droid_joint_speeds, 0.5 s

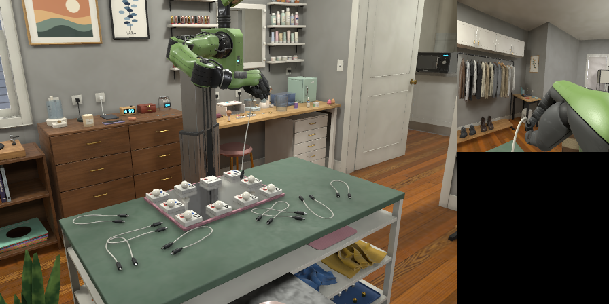R joints -18 90 53 69 113, 449 -564 1242, 35 63 -69, 87 6 49, 1, tips 13 35 124, 16 58 125, 6 44 66, -10 42 58. Torso joints 854. Base. Camera 842 -1726 1415, -40 87 -29, 91 41 -2

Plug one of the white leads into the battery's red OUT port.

[0.00, 0.00, 0.01, -0.01, 0.00, 1.00, 0.000, 0.000, 0.000, 0.000, 0.000, 0.000, 0.000, 0.000, 0.000, 0.000, 0.000, 0.000, 0.000, 0.000, 0.000, -0.439]
